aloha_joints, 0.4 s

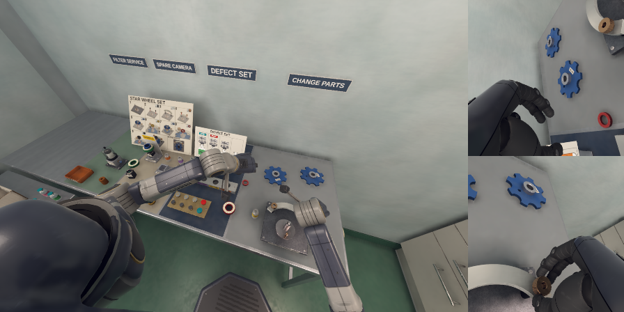R joints 45 13 -73 105 -22 -92 60, 448 -171 948, 0 -1 -100, 82 -57 1, 20, tips 14 29 124, 24 64 125, 6 63 124, -11 43 56, -22 42 51. L joints 54 53 -89 111 32 -60 -19, 512 117 1053, 51 25 -83, -44 90 0, 35, tips 15 -22 125, 24 -72 125, 7 -72 125, -10 -40 66, -21 -39 60. Torso joints 714. Base. Camera 109 25 1576, 65 21 -73, 31 -95 0
[0.937, 0.916, -1.553, 1.942, 0.565, -1.040, -0.338, 0.36, 0.015, -0.022, 0.125, 0.024, -0.072, 0.125, 0.007, -0.072, 0.125, -0.010, -0.040, 0.066, -0.021, -0.039, 0.060, 0.785, 0.219, -1.273, 1.838, -0.376, -1.598, 1.052, 0.21, 0.014, 0.029, 0.124, 0.024, 0.064, 0.125, 0.006, 0.063, 0.124, -0.011, 0.043, 0.056, -0.022, 0.042, 0.051, 0.714, 0.000, 0.000, 0.000]

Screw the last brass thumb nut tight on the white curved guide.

[0.934, 0.917, -1.552, 1.940, 0.564, -1.041, -0.338, 0.36, 0.015, -0.022, 0.125, 0.024, -0.072, 0.125, 0.007, -0.072, 0.125, -0.010, -0.039, 0.065, -0.021, -0.039, 0.060, 1.178, -0.043, -1.252, 1.928, -0.090, -1.255, 0.076, 0.33, 0.015, 0.023, 0.124, 0.024, 0.069, 0.125, 0.006, 0.070, 0.125, -0.011, 0.041, 0.060, -0.022, 0.041, 0.054, 0.714, 0.000, 0.000, 0.000]
